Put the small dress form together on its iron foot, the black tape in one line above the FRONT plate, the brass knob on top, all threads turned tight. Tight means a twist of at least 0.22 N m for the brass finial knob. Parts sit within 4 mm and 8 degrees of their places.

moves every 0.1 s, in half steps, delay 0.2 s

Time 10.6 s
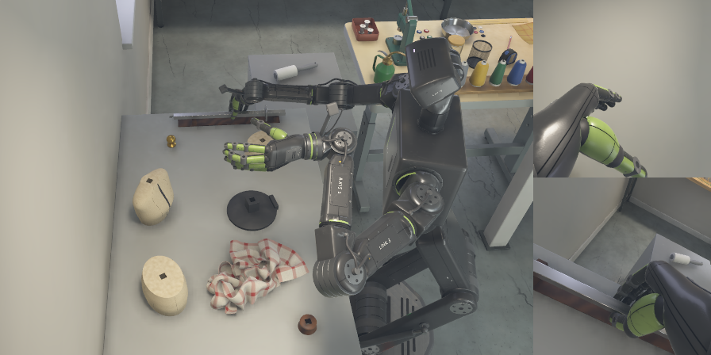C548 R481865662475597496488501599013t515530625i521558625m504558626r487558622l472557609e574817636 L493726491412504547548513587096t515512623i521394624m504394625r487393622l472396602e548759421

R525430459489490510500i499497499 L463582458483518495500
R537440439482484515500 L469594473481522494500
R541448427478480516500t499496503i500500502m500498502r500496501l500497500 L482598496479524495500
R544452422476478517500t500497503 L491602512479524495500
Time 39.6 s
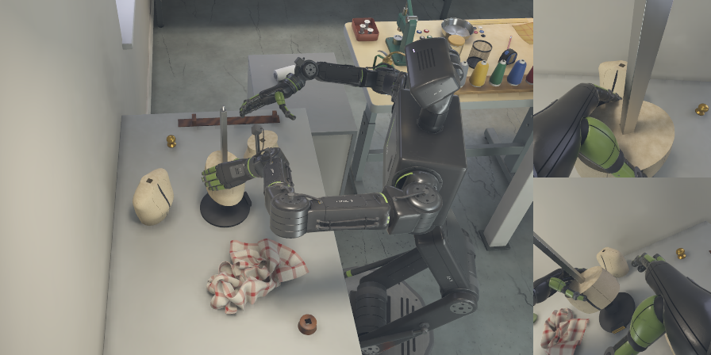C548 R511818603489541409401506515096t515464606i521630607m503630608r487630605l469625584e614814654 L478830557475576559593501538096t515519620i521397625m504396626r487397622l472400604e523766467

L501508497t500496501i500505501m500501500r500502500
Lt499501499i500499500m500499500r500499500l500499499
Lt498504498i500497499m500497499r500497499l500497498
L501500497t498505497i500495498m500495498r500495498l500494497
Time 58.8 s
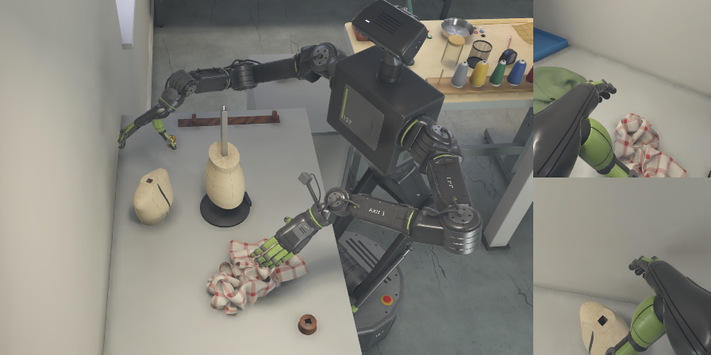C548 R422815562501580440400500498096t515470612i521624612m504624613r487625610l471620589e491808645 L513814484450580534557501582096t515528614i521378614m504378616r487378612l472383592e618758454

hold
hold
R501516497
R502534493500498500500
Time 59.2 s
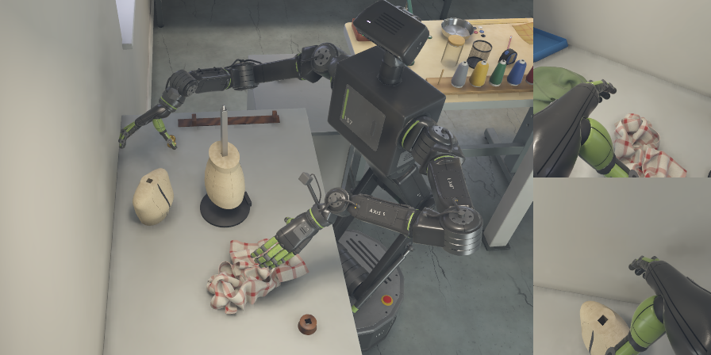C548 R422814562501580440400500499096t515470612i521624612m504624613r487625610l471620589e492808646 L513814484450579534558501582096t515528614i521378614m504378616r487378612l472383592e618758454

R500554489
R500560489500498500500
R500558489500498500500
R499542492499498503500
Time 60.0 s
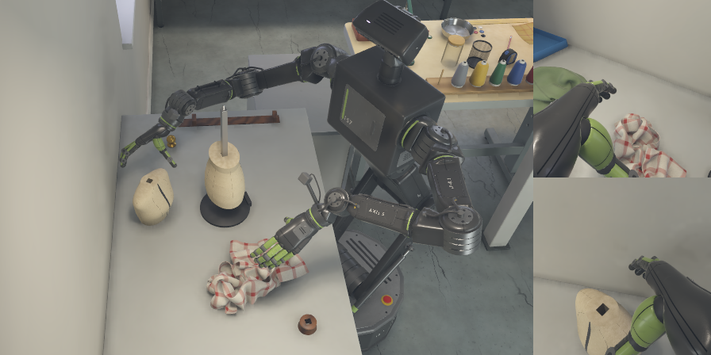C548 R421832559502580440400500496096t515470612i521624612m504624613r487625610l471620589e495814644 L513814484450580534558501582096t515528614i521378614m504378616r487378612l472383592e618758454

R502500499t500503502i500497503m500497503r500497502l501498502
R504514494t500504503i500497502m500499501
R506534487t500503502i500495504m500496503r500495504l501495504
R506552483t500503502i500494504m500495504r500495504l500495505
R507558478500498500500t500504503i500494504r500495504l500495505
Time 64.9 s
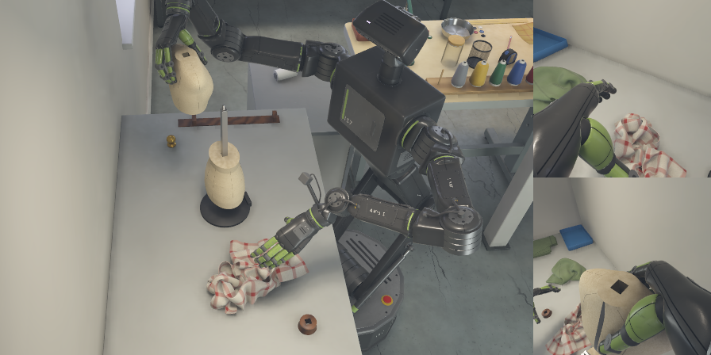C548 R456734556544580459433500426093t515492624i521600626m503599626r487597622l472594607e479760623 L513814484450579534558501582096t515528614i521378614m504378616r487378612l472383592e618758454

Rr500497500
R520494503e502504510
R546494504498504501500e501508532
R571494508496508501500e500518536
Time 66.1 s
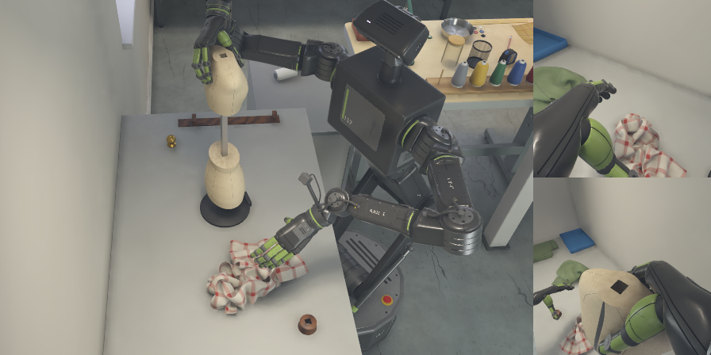C548 R479736557540579453428496431093t515492624i521599626m504599626r487597622l472594607e479765633 L513814484450579534558501582096t515528614i521378614m504378616r487378612l472383592e618758454

R503514501
R503508501
R503502501
hold
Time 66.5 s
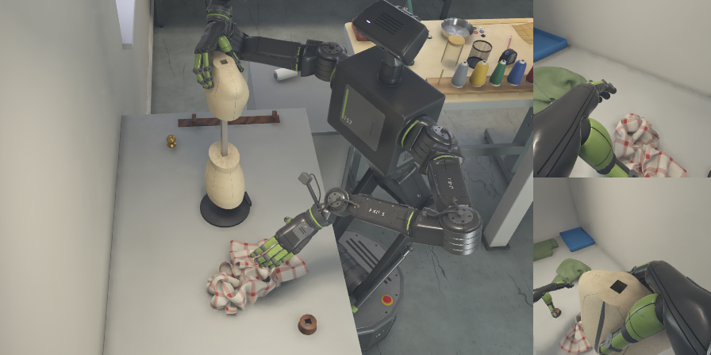C548 R479740557540579453428496431092t513492624i521599626m504598626r487596622l472594607e479768635 L513814484450580534558501582096t515528614i521378614m504378616r487378612l472383592e618758454

hold
R501502504498506501500
R502508506496510501500t503523504r500499500
R504514505
R503516503
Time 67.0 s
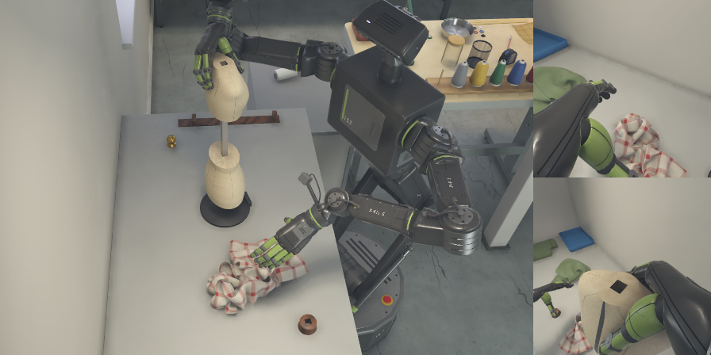C548 R479741558539578452426495433092t513492624i521599626m504598626r487596623l472594607e480770637 L513814484450579534558501582096t515528614i521378614m504378616r487378612l472383592e618758454

R503510501
hold
hold
R503520501
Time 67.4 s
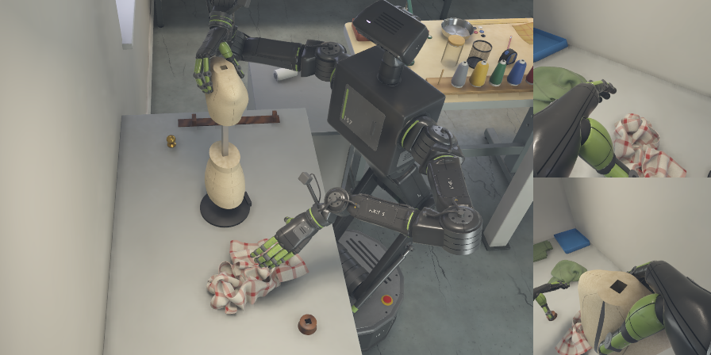C548 R479744558538578450425495434092t514492624i521599626m504598626r487596622l472594607e480772639 L513814484450580534558501582096t515528614i521378614m504378616r487378612l472383592e618758454

R503546501
R501570502
R501586502
R501594502
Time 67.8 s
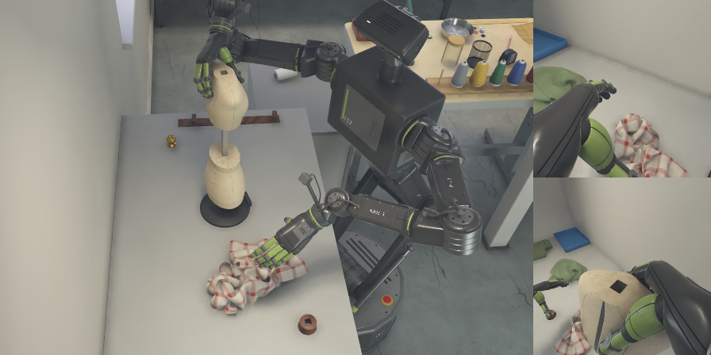C548 R479749558538578451425495434092t514492624i521599626m504598626r487596622l472594607e481776642 L513814484450579534558501582096t515528614i521378614m504378616r487378612l472383592e618758454

R503594501500502500500
R503588501
R503578501
R503556501
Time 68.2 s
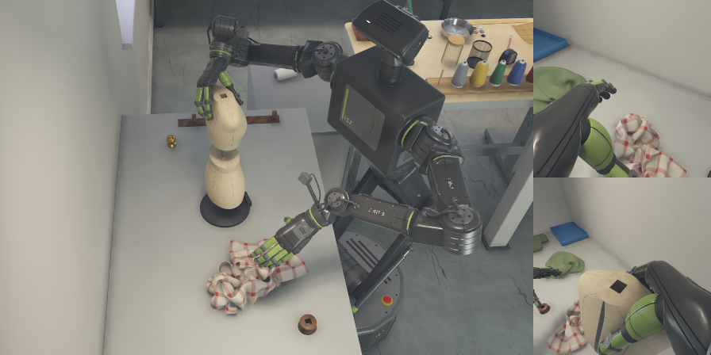C548 R479770558538578450425494434092t514492624i521599626m504598626r487596622l472594607e486788652 L513814484450580534558501582096t515528614i521378614m504378616r487378612l472383592e618758454

R503534501
R502522499
R502518499t502517503i499487502m500491500
Rt500506502i500496501m500497500
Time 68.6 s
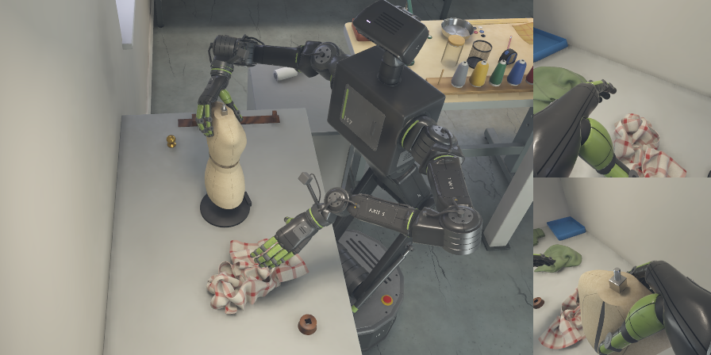C548 R479784558538578450425494434092t514492624i521599626m504598626r487596622l472594607e491794659 L513814484450580534558501582096t515528614i521378614m504378616r487378612l472383592e618758454

Rt499499500i500501500m500501500r500501500l500501500
R503500501t499497499i500502500m500503500r500504500l500503499
Rt500496498i500504499m500505500r500506500l500505498
Rt500486493i500510495m500512496r500516496l500517490
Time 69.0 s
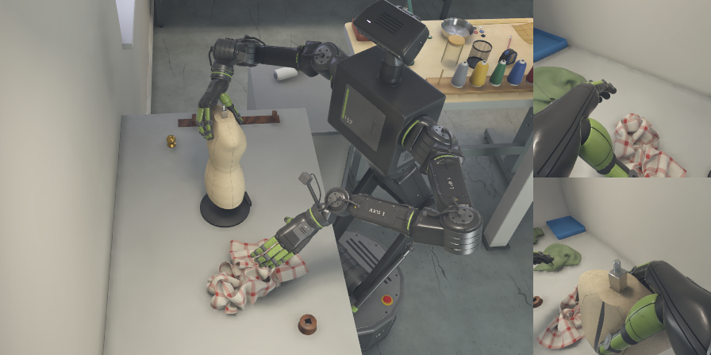C548 R479786558537578450425494434094t515490624i521600626m504599626r487596622l472594607e492794660 L513814484450579534558501582096t515528614i521378614m504378616r487378612l472383592e618758454

Rt500485492i500509495m500515494r500516494
Rt500491495i500507496m500511495r500511495
Rt500499499i500507496r500505497l500504497
R503496501t503502501i500506496l500502498 L504498500t500497502i500504503m500504503r500503503l500504504
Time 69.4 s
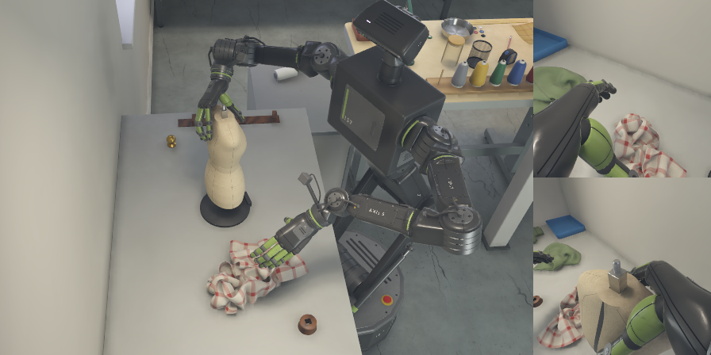C548 R479787558538578450425495434096t515479618i521606624m504610623r487611619l472608600e492794660 L513814484450580534558501582096t515528614i521378614m504378616r487378612l472383592e618758454

R493482509i500506496 L514510491500496500500t500490506i500513508m500512508r500512508l500512509
R482460520t502501500i501506496 L526528478499492498500t500489507i500513508m500512508r500512508l500512509
R471438532t499501500i501506496l499503498 L541546466499490496500t500491505i500513507m500513506r500513507l500511507
R462426542t498501500i501506496 L550556456498486494500t500494503i500511505m500513503r500512503l500510505
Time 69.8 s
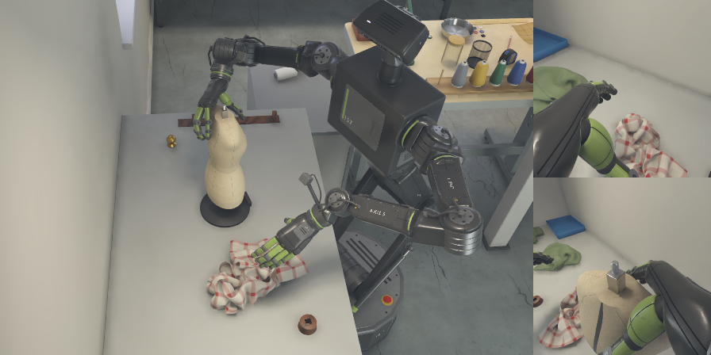C548 R478785559538578450425495434096t517478618i520609623m504615620r487615616l473611598e492794660 L514815484450580534557501582096t515525616i521383617m504382619r487381615l472388597e619759453

R457436556500502500500i500505496l499503498 L557562451498484494500t500496502i500511503m500512501r500512502l500509504e542528499
R456458572502508499500t499500500i500504497 L557564451498484494500t500495502i500509501m500512500r500513500e540524500
R459486585502512499500 L555562452498486494500t500490503i500511500m500505500r500511500
R460508589502514499500 L554562455498486494500t500489502i500504500m500506500r500505500
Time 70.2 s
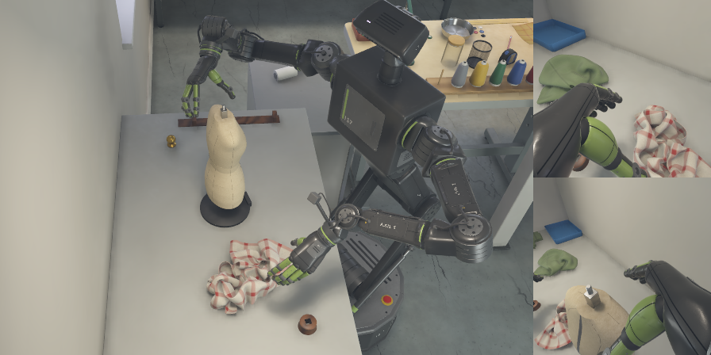C548 R469772568537578450424495435096t516479618i521613621m504615620r487616616l472613596e490788660 L524827474450582528548500588096t515515622i521398625m504399625r487398621l473407608e627765453

R470522575504514499500e552466572 L548554461498486494500t500490501i500505500m500504500r500503500
R483522553504510500500e558438572 L536538470499490496500t500494500e517516500
R492522537504508500500e567394567 L529530474499492496500t500495500e511506502
R491520533503508501500e571378553 L525526476497492499500m500501500e511510502
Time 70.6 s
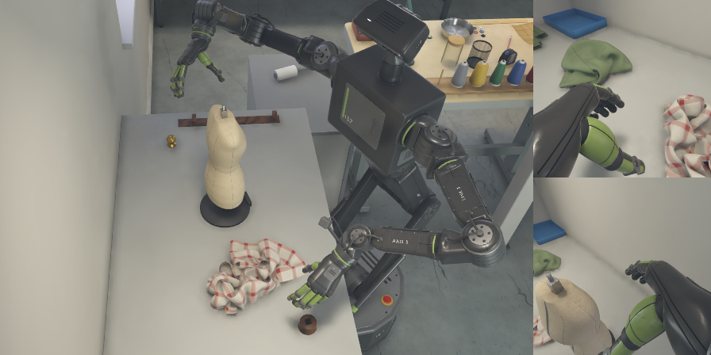C548 R461772585533579448418497443096t515479618i521615619m504615620r487616616l472613596e500780675 L535840464450584521539499592081t515503624i521407626m504408625r487408622l473411609e635771454

R497542531502512499500 L533540469499490496500t500490501i500505500m500503500
R507572530502516499500 L546554457498488494500t500495500i500502500m500502500
R521592516504516499500 L547554459499488496500t500499500i500499500m500500501
R530596502504516500500 L541544466499488496500m500499500
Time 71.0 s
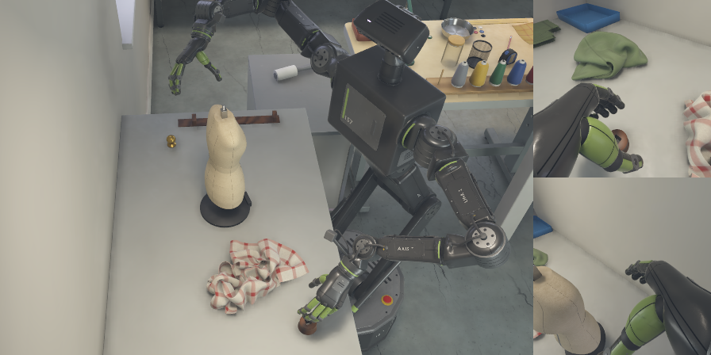C548 R458779594529580448414498449096t515479618i521615619m504615620r487616616l472613596e515758687 L541848458451586517533500595072t515497624i521411625m504410625r487409621l473411609e639773454

R533596492504514500500 L526526478t500503500m500499500
R534596489502512499500 L512510491499496498500
R531584491502512499500
R525568493502510499500e483452470
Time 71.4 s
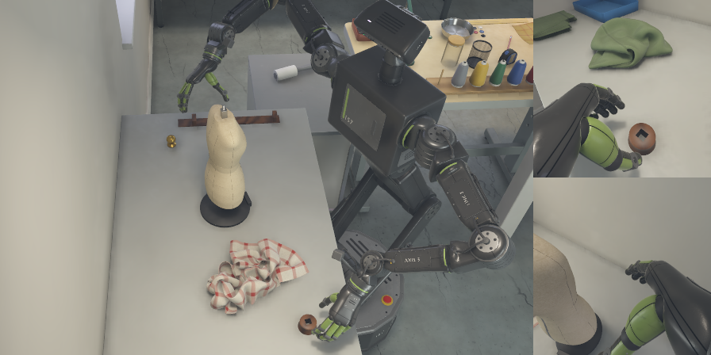C548 R464800595523581447409499459096t515479618i521615619m504615620r487616616l472613596e522749689 L549858450452587513525500597071t515496625i521410625m504410625r487409621l473411609e642776455

R519542493
hold
hold
R501498502
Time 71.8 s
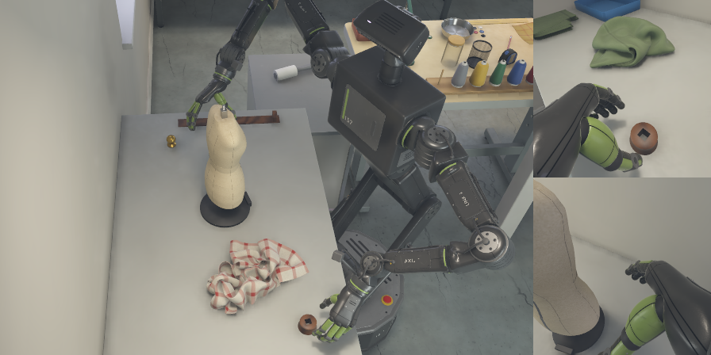C548 R469816593521582446407500464096t515479618i521615619m504615620r487616616l472613596e519741684 L549859450453587512525500597072t515497625i521410625m504410625r487409621l473411609e642777455

hold
hold
L489514504t500498500i500501500m500501500r500504500l499500500
L477528506t500494500i500504500m500502500r500507500l499503500
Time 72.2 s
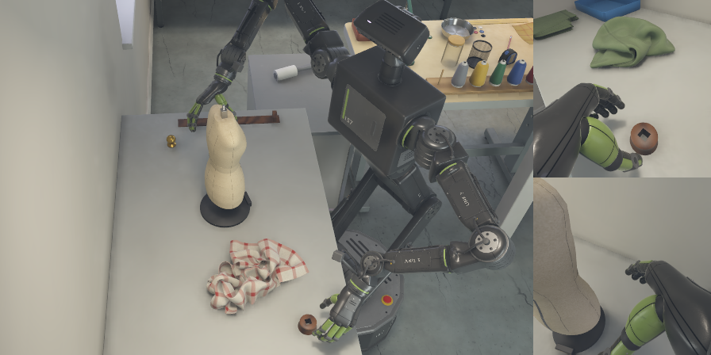C548 R469816593521582446407500464096t515479618i521615619m504615620r487616616l472613596e519741683 L549858450453587512524500597072t515497625i521410625m504410625r487409621l473411609e642777455

L472536506t500496500i500505500m500505500r500505500l500503500
L475536507t500496500i500505500m500505500r500505500l500501499e470534498
L481530507t500496500i500505500m500505500l499498499e477530500
L489524504t500498500i500501500m501500500r500504500l499500498
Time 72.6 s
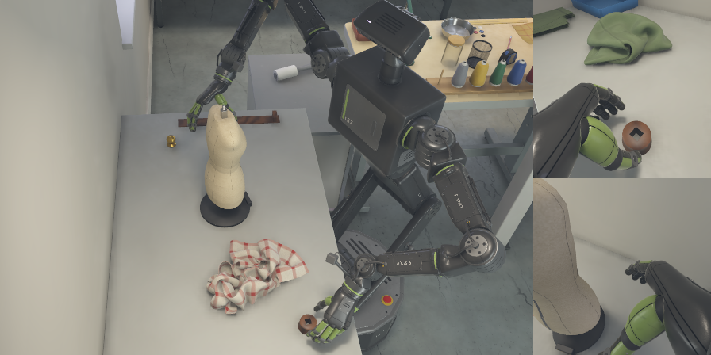C548 R469816593521582446407500465096t515479618i521615619m504615620r487616616l472613596e519741683 L545864451453587512525499597065t515493625i521413625m504412625r487414621l473416611e636779454

L494512502t500493500i500504500m500501500r500504500l499501498
L501504502t500491500i500510500m500510500r500510500l500503498
L501504502t500489500i500512500m500512500r500511500l500508499
Lt500491500i500505500m500512500r500505500l500505500
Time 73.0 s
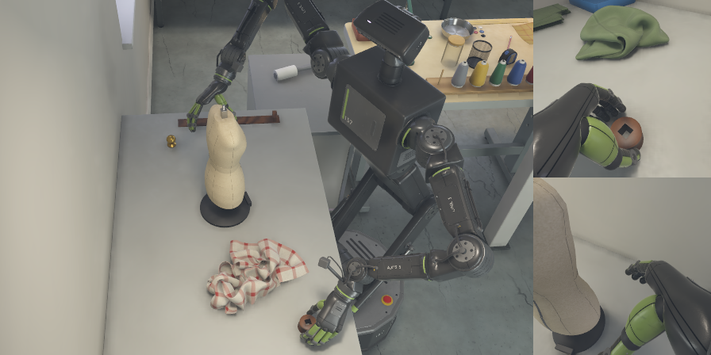C548 R469816593521582446407500465096t515479618i521615619m504615620r487616616l472613596e519741683 L542869452453587512524500597059t515490625i521417625m504415625r488418621l473418610e631784454

Lt500501500m500501500r500505500l500506500
Lt500495499i500503500l500503500
Lt500489498i500506499m500502499l500503500
Lt501485497i500508499m500504499r499502501
hold
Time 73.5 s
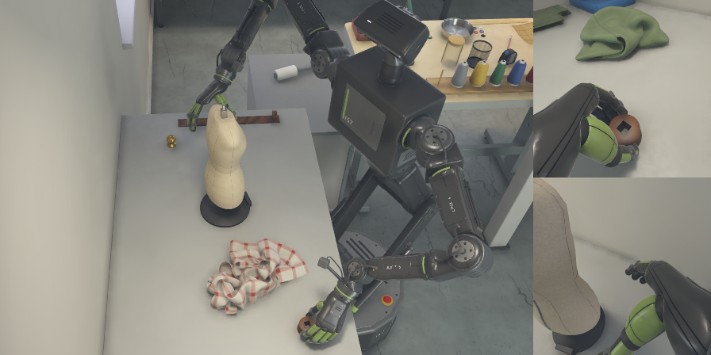C548 R469816593521582446407500465096t515479618i521615619m504615620r487616616l472613596e519741683 L541869451453587512524500597044t515483625i521425626m504423625r488426621l473426609e631784454

Lt501485497i499509498m500506498r499504501l500502500
L503500503i499510498
L504480505m500507499
L502456506
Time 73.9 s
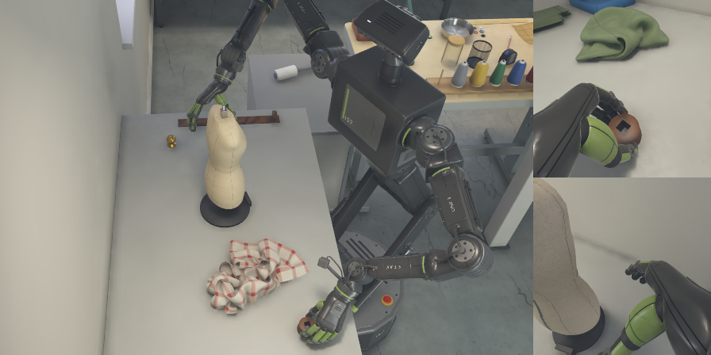C548 R469816593521582446407500465096t515479618i521615619m504615620r487616616l472613596e519741683 L541869451453587511524501597042t515481624i521426625m504424625r488427622l473428609e631784454

L496430508501504502500m501506499r500502499
L491418516501508502500e519462499
L481410528500514500500
L471408538500518500500
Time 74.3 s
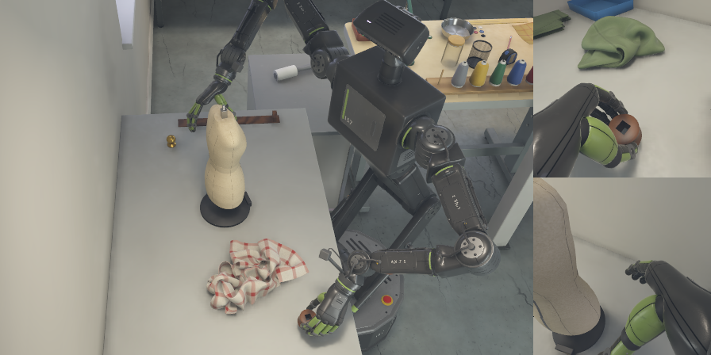C548 R469816593521582446407500465096t515479618i521615619m504615620r487616616l472613596e519741683 L540856454453587513527500596041t515482624i521426625m504424625r487431622l473429609e635778454

L468406546500522500500
L468406546500522500500
L467408548500524500500e485460499
L465410549500524500500
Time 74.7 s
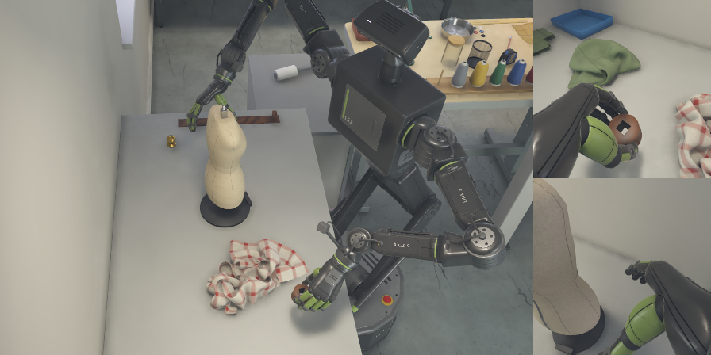C548 R469816593521582446407500465096t515479618i521615619m504615620r487616616l472613596e519740683 L535838462455587519540500592041t515482624i521426625m504424625r487432621l473429609e636773454

L464412552500524500500
L464414554500526500500
L462414554501526502500
L459414556501528502500e461454504
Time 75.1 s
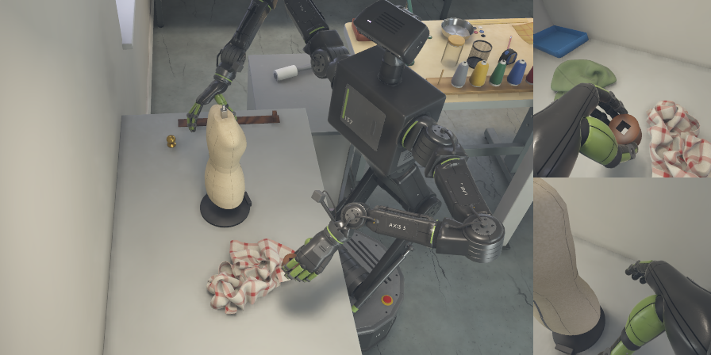C548 R469816593521582446407500465096t515479618i521615619m504615620r487616616l472613596e519740683 L527819473460587527555500583041t515482624i521426625m504424625r487432621l473429609e632765453

L457416558500528500500
L456418561500528500500
L455422563500530500500
L457424563500530500500
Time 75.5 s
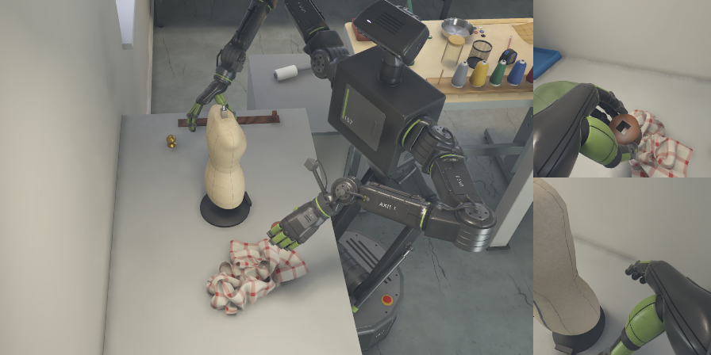C548 R469816593521582446407500465096t515479618i521615619m504615620r487616616l472613596e519740683 L517801486466587534571500570041t515482624i521426625m504424625r487432621l473429609e624755454

L457422563501530502500e447458517
L455422563501530502500e444460521
L455426563500530500500e438468523
L455428563500532500500e435474526
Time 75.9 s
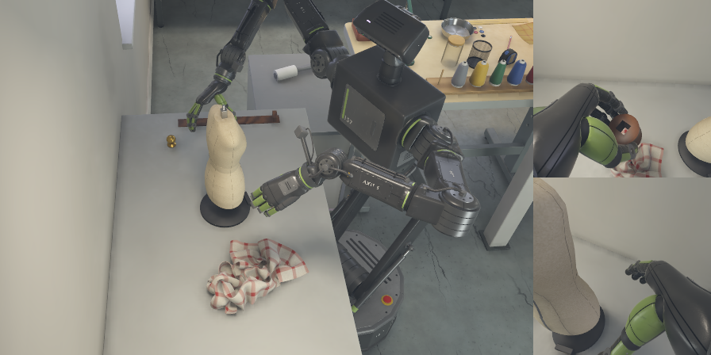C548 R469816593521582446407500465096t515479618i521615619m504615620r487616616l472613596e519740683 L507784500475587541586500552041t515482624i521426625m504424625r487432621l473429609e612746457

L451430569501534502500e430478530
L450436572501534502500
L450442572501534502500
L447444575501534502500
